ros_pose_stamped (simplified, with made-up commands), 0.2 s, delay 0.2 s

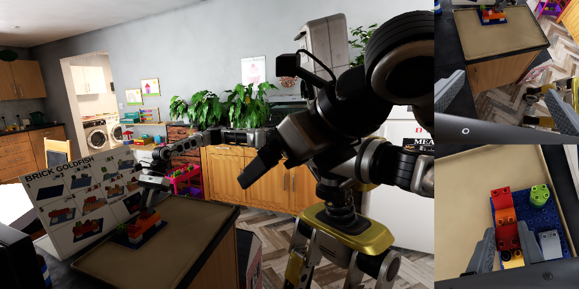R 560 -357 1004, 50 31 -81, 53 -85 0, 30. L 457 171 1283, 1 -74 -68, -100 -5 3, 110. Base. Camera 703 417 1413, -49 -84 -25, -85 52 -7
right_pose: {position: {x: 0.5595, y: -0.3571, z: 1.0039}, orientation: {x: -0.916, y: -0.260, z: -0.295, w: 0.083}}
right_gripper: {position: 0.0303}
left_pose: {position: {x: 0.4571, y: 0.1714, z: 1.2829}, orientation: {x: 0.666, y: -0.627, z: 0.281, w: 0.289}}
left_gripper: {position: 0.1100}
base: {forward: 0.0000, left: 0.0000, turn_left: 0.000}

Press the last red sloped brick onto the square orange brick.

right_pose: {position: {x: 0.5596, y: -0.3570, z: 0.9935}, orientation: {x: -0.917, y: -0.260, z: -0.290, w: 0.082}}
right_gripper: {position: 0.0002}
left_pose: {position: {x: 0.4572, y: 0.1714, z: 1.2828}, orientation: {x: 0.666, y: -0.627, z: 0.281, w: 0.289}}
base: {forward: -0.0001, left: 0.0000, turn_left: 0.000}
